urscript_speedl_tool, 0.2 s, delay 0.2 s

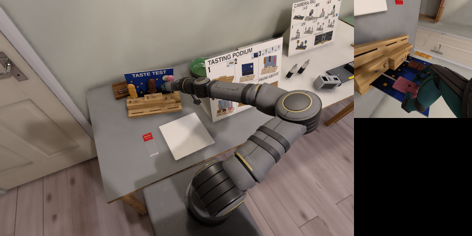R -30 579 593, -11 53 84, -99 2 -14, 17, tips 14 18 91, 14 58 92, 5 38 53. Base. Head -23 55. Camera 722, 0 82 57, 100 0 0

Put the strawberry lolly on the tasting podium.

speedl(in_tool([0.018, 0.000, 0.006, 0.00, 0.00, 0.00]), a=5)
rq_move(247)
set_thumb([0.000, 0.000, 0.000])
set_index([0.000, 0.000, 0.000])
set_middle([0.000, 0.000, 0.000])
set_base([0.000, 0.000, 0.00])
set_head([0.00, 0.00])
